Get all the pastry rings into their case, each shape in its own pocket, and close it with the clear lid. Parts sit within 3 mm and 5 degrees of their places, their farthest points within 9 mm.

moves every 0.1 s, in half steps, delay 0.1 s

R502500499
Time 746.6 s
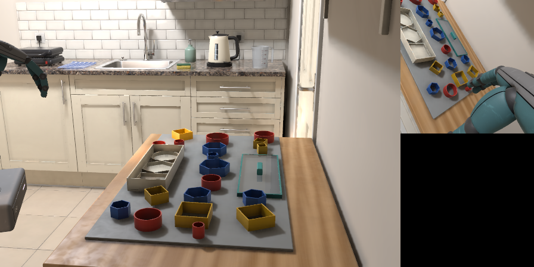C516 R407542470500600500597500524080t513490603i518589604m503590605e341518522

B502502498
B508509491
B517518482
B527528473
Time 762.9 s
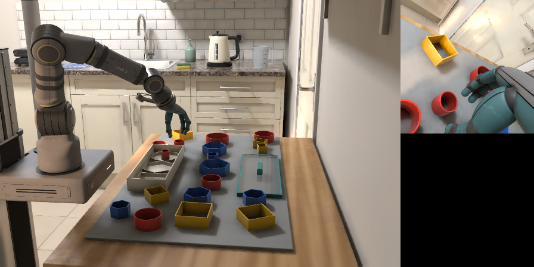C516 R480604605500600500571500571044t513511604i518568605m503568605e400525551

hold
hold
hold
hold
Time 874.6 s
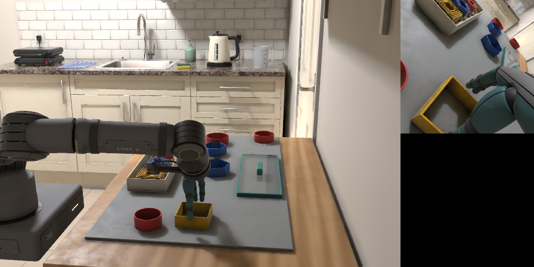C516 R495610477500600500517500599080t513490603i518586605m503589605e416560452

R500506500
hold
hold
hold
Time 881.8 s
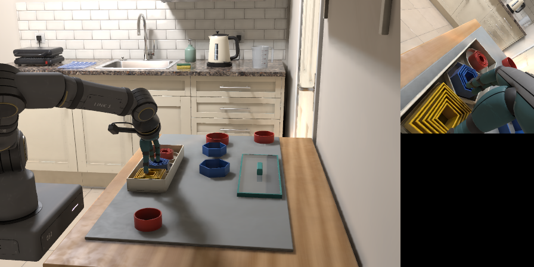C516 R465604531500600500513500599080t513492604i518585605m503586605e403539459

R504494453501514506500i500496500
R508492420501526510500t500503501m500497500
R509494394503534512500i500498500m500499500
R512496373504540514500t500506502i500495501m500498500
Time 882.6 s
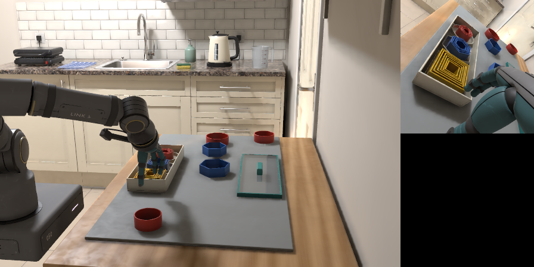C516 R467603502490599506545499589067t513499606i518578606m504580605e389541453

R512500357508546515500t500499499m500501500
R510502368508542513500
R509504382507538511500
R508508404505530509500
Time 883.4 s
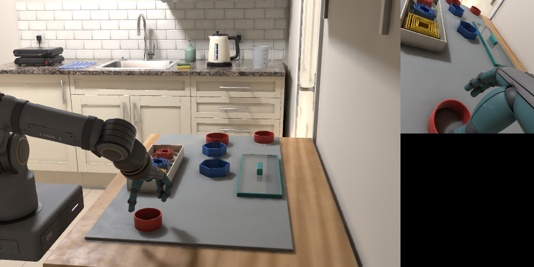C516 R469605472483597517571500570070t513498605i518581606m504581605e384544449

hold
hold
R502512500
R502524500
R502534500
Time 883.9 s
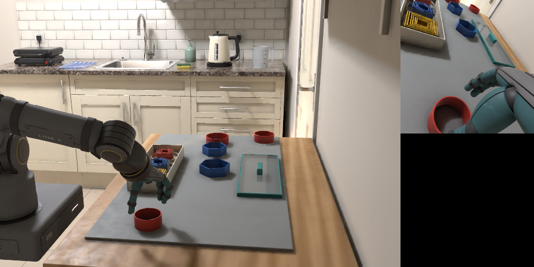C516 R469606472483597517572500570070t513498605i518581606m504581605e384545449

R502538500
R500532500
R500526500
hold
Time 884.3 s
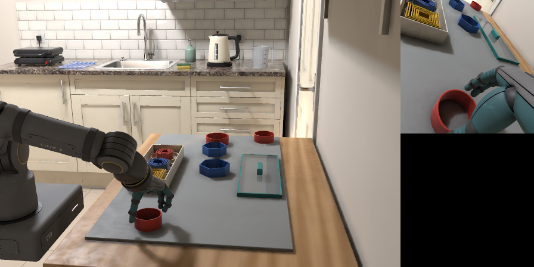C516 R469611472483597517572500570070t513498605i518581606m504581605e385547448

hold
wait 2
Rt500503500i500499500m500497500
Rt500505500i500496500m500495500
hold
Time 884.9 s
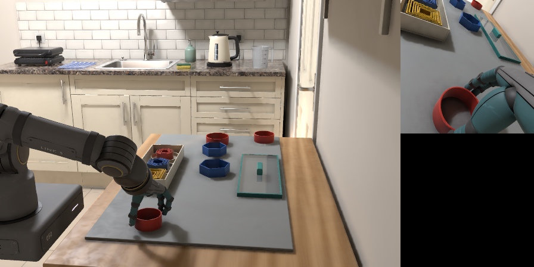C516 R469612472483597517572500570068t513499605i518580606m504580605e385547447

Rt500504500i500497500m500495500
Rt500504500i500497500m500496500
Ri500497500
Rt500499500i500497500m500499500
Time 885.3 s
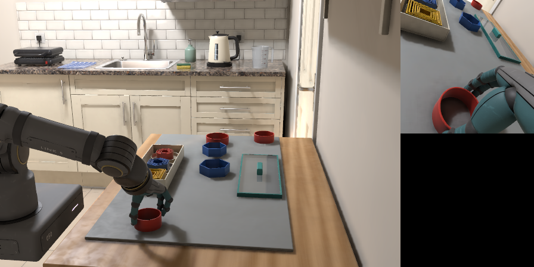C516 R469612472483597517572500570058t513504605i518575606m504574605e385547448

Rt500501500i500501500
Rt500506500i500499500m500498500
Rt500510500i500497500m500497500
R502496500i500496500
R500476500i500495500m500496499
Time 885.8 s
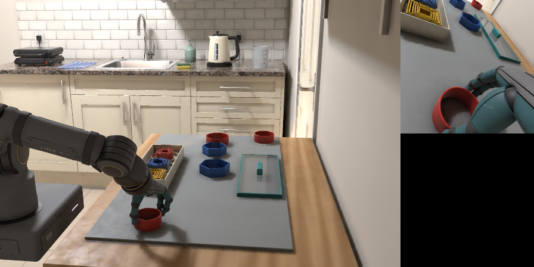C516 R469612472483597517572500570057t513505605i518575606m504574605e385547448

R500452504m500495499e491486507
R501430522e488474518
R502420548m500496500e491466523
R503434584e496462531
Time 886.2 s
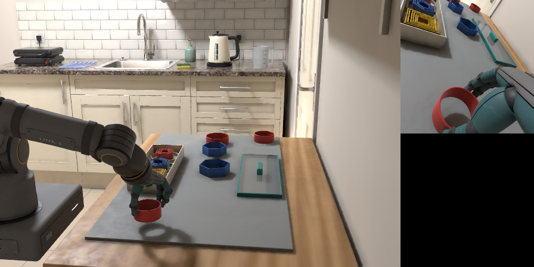C516 R469605473483597517572500569057t513505605i518575605m503574605e384545449

R502458613
R503480633
R502494643
R502498645
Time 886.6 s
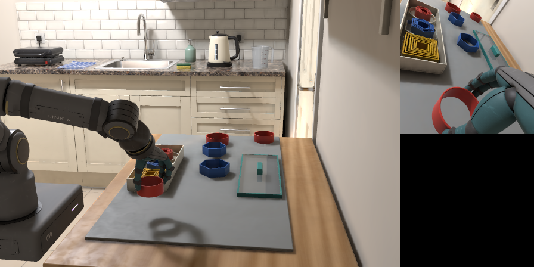C516 R470599489483597517572500570057t513505605i518575605m503574605e384539453

R502500647
R502500645
R502500647
R500500645500498500500
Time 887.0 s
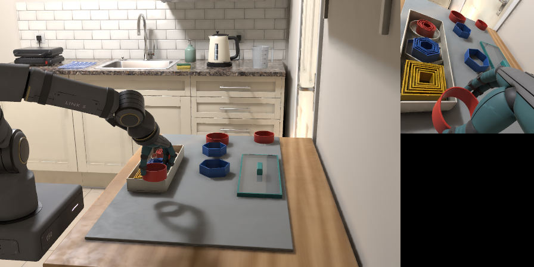C516 R470598512483597517572500570057t513505605i518575605m503574605e389534460

R502500645
R500500645
R502500645
R502498645
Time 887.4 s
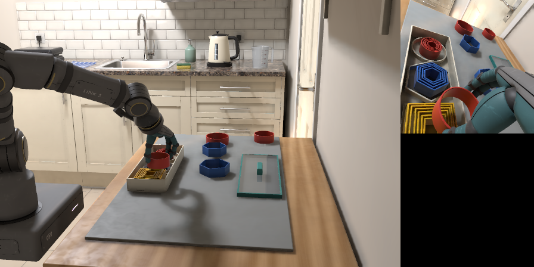C516 R470599536482597516571501570057t513505605i518575605m503574605e398528471

R502498645
R502498645
R502500643
R503500633502498498500
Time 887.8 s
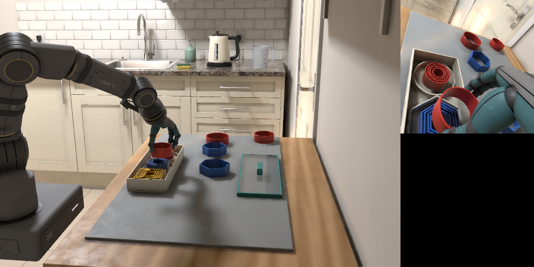C516 R471599556482597516571501570057t513505605i518575605m503574605e404526481

R501504619
R500512593
R500518566
R501516538
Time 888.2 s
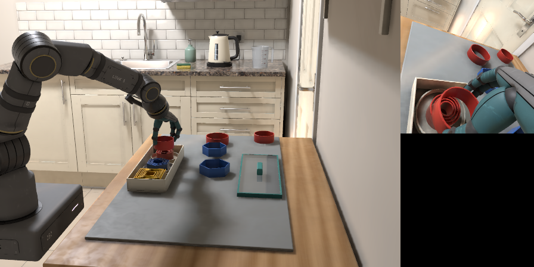C516 R471600575483597517571500571057t513505605i518575605m503574605e412527494

R500510518
hold
hold
hold
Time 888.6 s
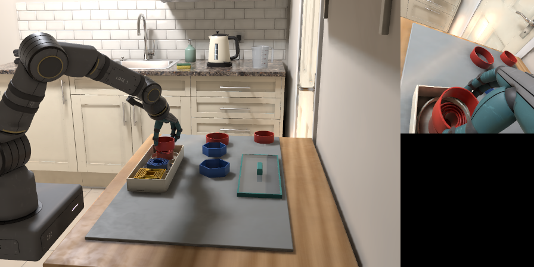C516 R471602577483597517571500571057t513505605i518575605m503574605e413527495

R500500498
hold
R500506496
R500514496
R500526496
R500534498
R500540498
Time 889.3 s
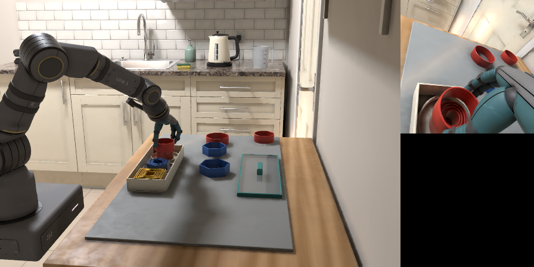C516 R471603577483597517571500571057t513505605i518575605m503574605e413528495

R500540500
R502534500
R500524500
R502514498500502498500
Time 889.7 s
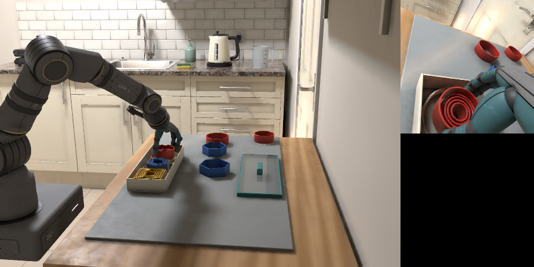C516 R471610577483597517571500571057t513505605i518575605m503574605e417530496

hold
hold
R500500498500500500500
hold
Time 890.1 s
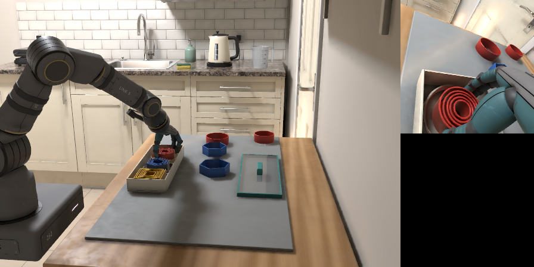C516 R471611577484597517571500571057t513505605i518575605m503574605e416530496

hold
Rt501506500i499496500m500497500
Rt500502500i500499500m500499500
Rt500499500i500501500m500501500
Rt500499500i500502500m500502500
R500496500t500498500i500502500m500502500
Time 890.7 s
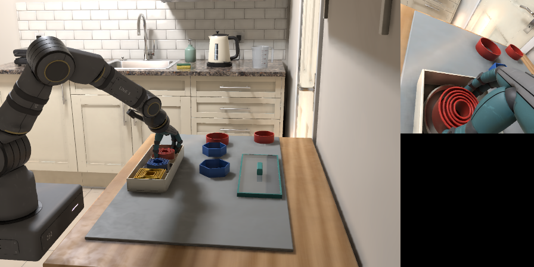C516 R471611577484597517571500571059t513504604i518576605m503575605e416530496

R500490500500502500500t500498500i500503500m500503500
R502468498t500494500i500506500m500506500
R505450493t500489499i500508500m500511500
R528448466498508498500m500510500
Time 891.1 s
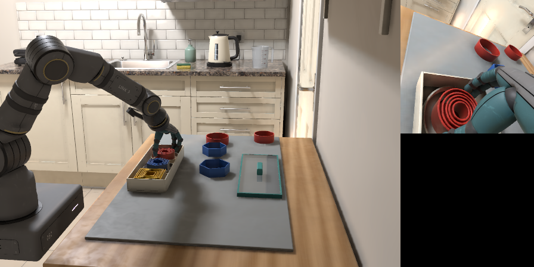C516 R471609577484597517571500570067t513500605i518581605m503579605e416529496

R555460439496516497500i500505500
R578478412495524495500
R590490398493528495500
R597496391493530495500
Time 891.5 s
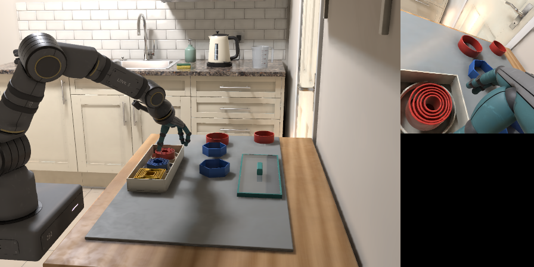C516 R481603567487598516578500563080t513492604i518586605m503587605e413527494

R597498389491530495500
R599498389491530495500
R597498389491530493500
R597498391491530493500
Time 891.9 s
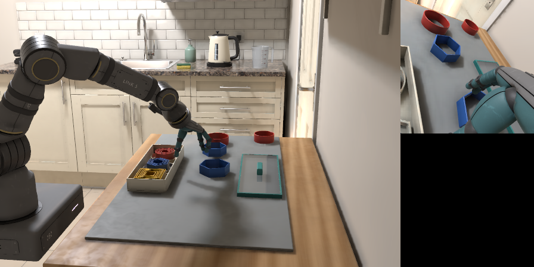C516 R496603550492599513587500550080t513492604i518585605m503588605e414529492

R597500389491530495500
R597498391489530495500
R599500391489530495500
R599498391489530495500
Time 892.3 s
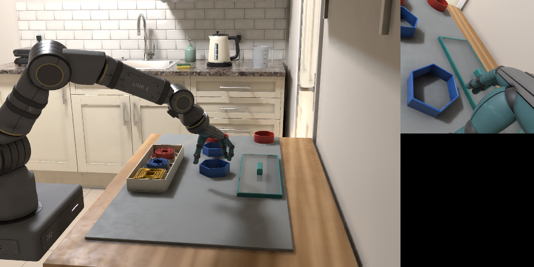C516 R509603535496599510593500538080t513492604i518585605m503588605e418531491

R599498391490530497500
R597500389490530497500
R595500391490530497500
R590500400490528497500
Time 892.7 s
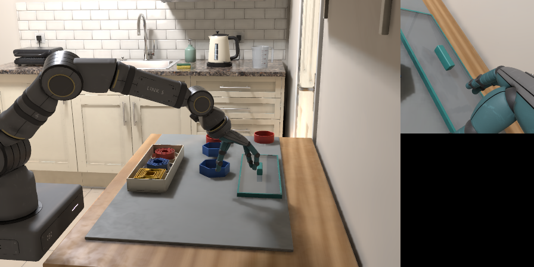C516 R526603517498600505598501521080t513492604i518586605m503588605e426539491

R581498409492524497500
R565500427494520497500
R549500443494516499500
R530500464496510499500
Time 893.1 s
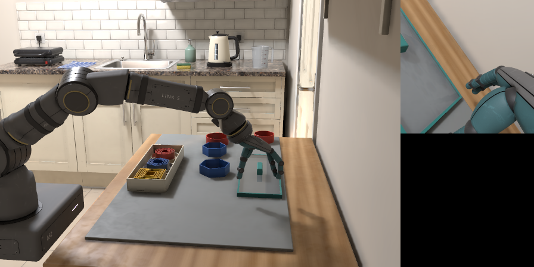C516 R536603505499600501599500510080t513492604i518586605m503588605e432546491

hold
hold
R502498498
hold
hold
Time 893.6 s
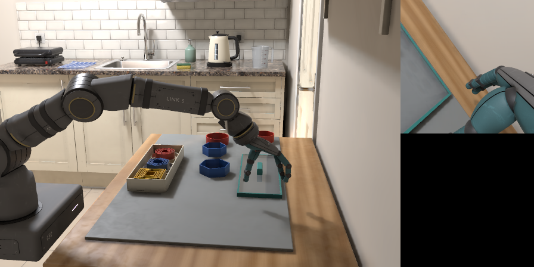C516 R539603502500600500600500507080t513492604i518586605m503588605e435550492

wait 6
B500502500
B500508500
R500498500 B500516500
B500526500
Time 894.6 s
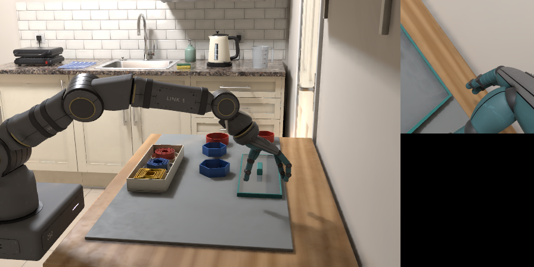C516 R539603503500600500600500507080t513492604i518586605m503588605e435550493

B500535500
B501544500
B501551500
B501557500
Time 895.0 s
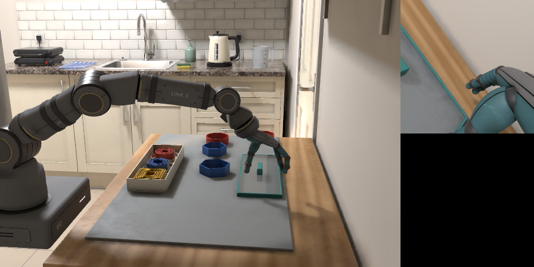C516 R541603521500600500600500507080t513492604i518586605m503588605e438550510

B500563500
R498498500 B500568500
B500573500
B501575500
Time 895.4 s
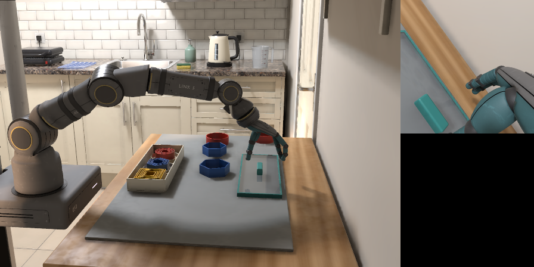C516 R544603543500600500600500507080t513492604i518586605m503588605e440550529

B501577500
B501577500
B500577500
B500575500
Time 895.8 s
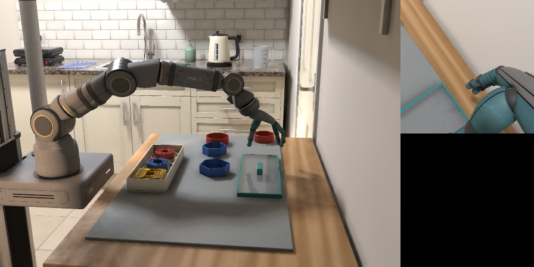C516 R548603574500600500600500507080t513492604i518586605m503588605e444550559

B501572500
B501568500
B501563500
B500557500
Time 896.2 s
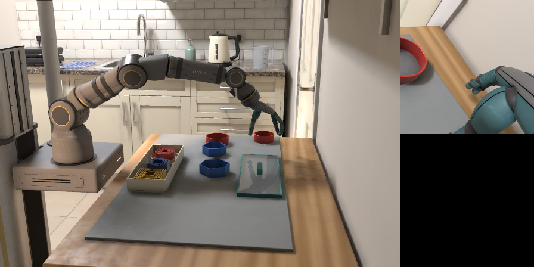C516 R552603605500600500600500507080t513492604i518586605m503588605e448550594

B500550500
B500542500
B501534500
B501525500
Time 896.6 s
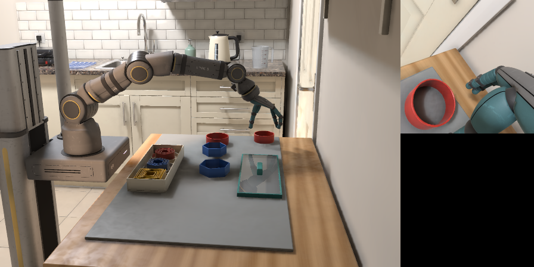C516 R555603623500600500600500507080t513492604i518586605m503588605e451550612

B500516500
B500507500
hold
hold
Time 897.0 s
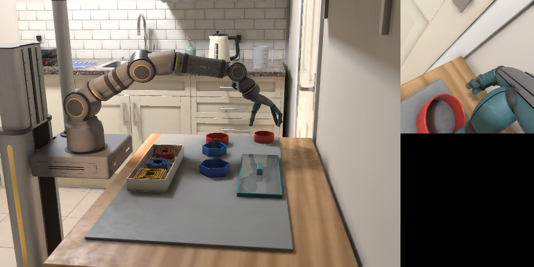C516 R555603627500600500600500507080t513492604i518586605m503588605e451550616

hold
hold
R500510498
R500520496
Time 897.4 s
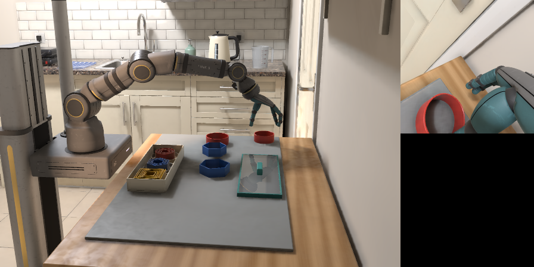C516 R555603626500600500600500507080t513492604i518586605m503588605e451550616

R500530496
R500534496
R500536498
R500536498
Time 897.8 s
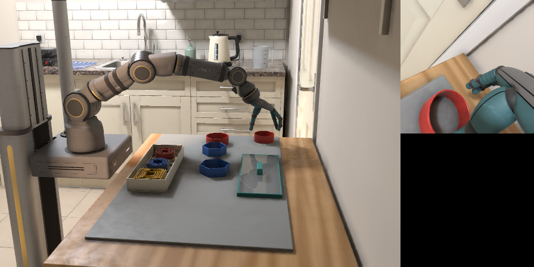C516 R555607626500600500600500507080t513492604i518586605m503588605e452550616

R500530498
R498524500
hold
hold
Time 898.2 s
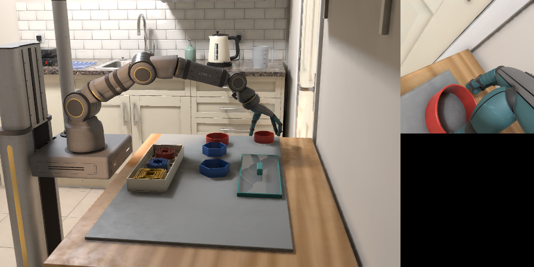C516 R555612626500600500600500507080t513492604i518586605m503588605e452551615

R500502498
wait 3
R500498500t500506501i500499500m500497500
Rt500509501i500494500m500492500
Ri500492500m500490500
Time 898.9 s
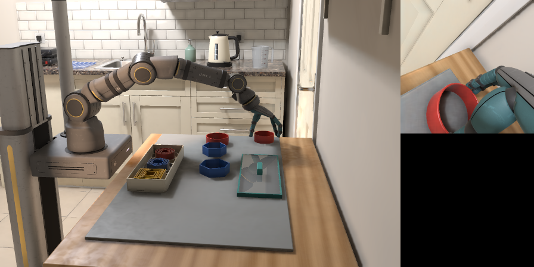C516 R555612626500600500600500507078t513494604i518584606m503586605e452551615

Rt500506500m500495500
Rt500501500i500503499m500501500
Rt500506501i500501501m500501500
Rt500509501i500498501m500499500
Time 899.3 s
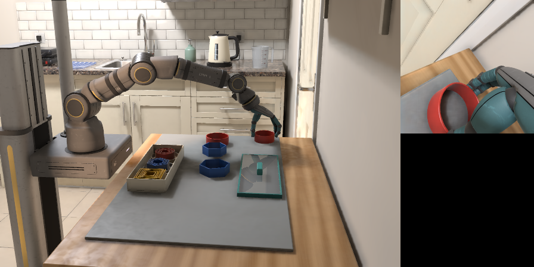C516 R555612626500600500600500507069t513499604i518581605m503581605e452552615

Rt500510501i500494501m500496500
R500494498m500495500
R500474498
R496450497
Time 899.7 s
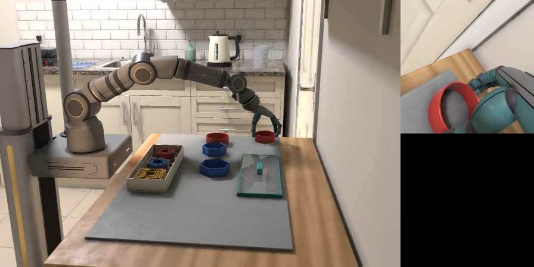C516 R555612626500600500600500507066t513502605i518581606m503580605e452551615

R478426487500494500500
R454418473500486500500
R422434453500480500500
R396458441500474500500
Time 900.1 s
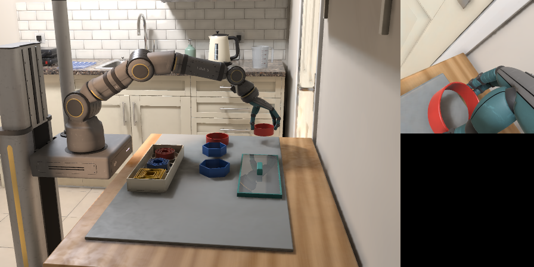C516 R553604625500600500600500509066t513501605i518580606m503580605e450547614

R378480431500472500500
R370494428500472502500
R368498426500472502500
R367502424500472502500
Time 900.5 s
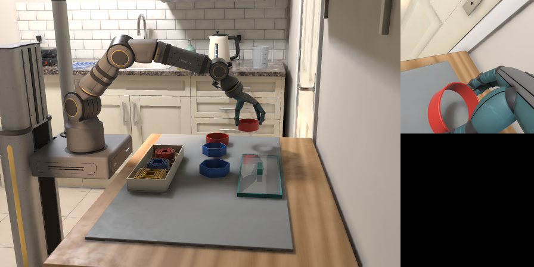C516 R537598615501600500597499522066t513501605i518580606m503580605e435535605

R369500424500470502500
R369502424500470502500e396476455
R369500424500470502500
R367500424500470502500
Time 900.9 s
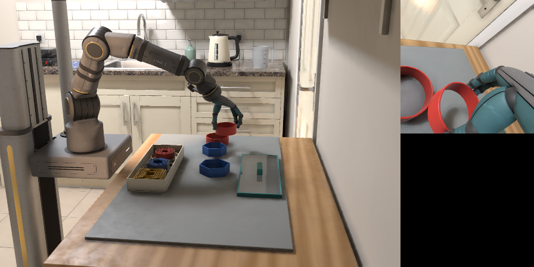C516 R515598602500600499592500538066t513501605i518580606m503580605e415528596

R367500424500470500500
R368500426502470500500
R370500426502470500500
R372500425502472502500
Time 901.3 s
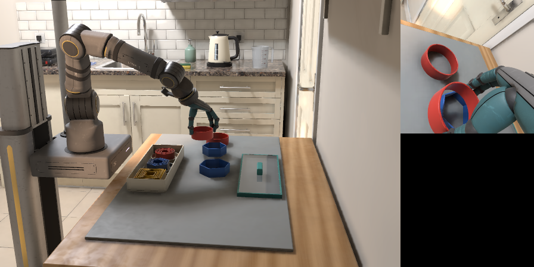C516 R497598592501600499586500550066t513501605i518580606m503580605e404527594

R378502431500474502500
R391506437500476502500
R415512450500480502500
R439520463500484502500
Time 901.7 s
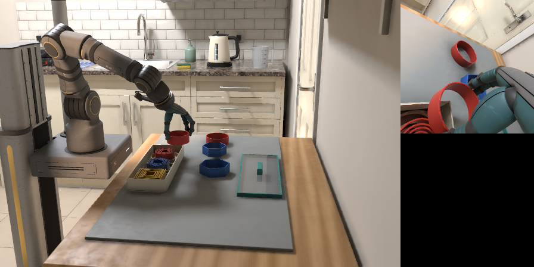C516 R479599582500600499579500562066t513501605i518580606m503580605e392527593

R465518478
hold
R494504497500498500500
hold
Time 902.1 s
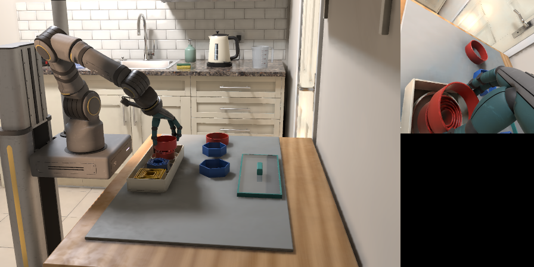C516 R471601577500600500574500567066t513501605i518580606m503580605e388529591

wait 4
R502500500
hold
hold
R502502498500500502500
R504506498
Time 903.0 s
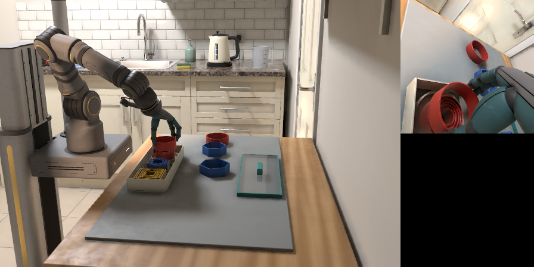C516 R471602577500600499574500567066t513501605i518580606m503580605e387529591

R503514496
R502522498500500502500
R500528498
R500534500
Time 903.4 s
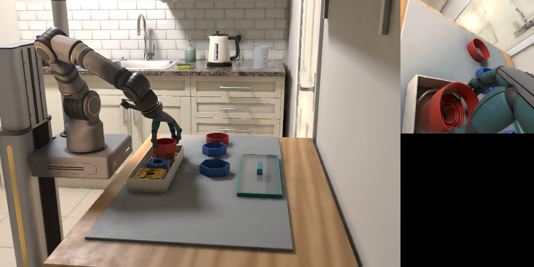C516 R471604577499600500574501567066t513501605i518580606m503580605e388529590

R502536500
R502536500
R502528500
R500520500
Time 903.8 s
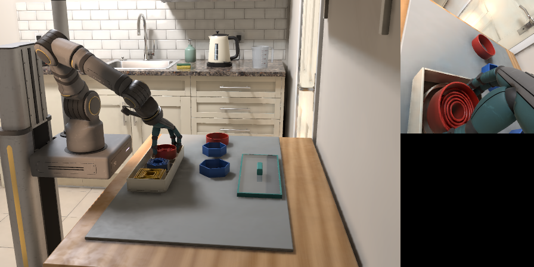C516 R471610577499600500574501567066t513501605i518580606m503580605e389531587

R500512500
hold
hold
hold
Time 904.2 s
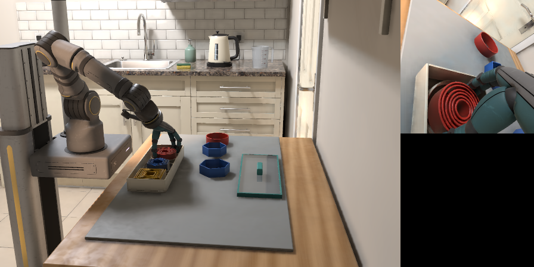C516 R471611577499600500574501567066t513501605i518581606m503580605e389532586

Rt501506500i499497500m501498500
R502500500500498500500t500502500i500499500m500499500
Rt500499500i500501500m500501500
Rt500499500i500501500m500501500
R502496500t500498500i500502500m500502500
R500490500t500498500i500503500m500503500
R502468502t500493500i500505499m500506500
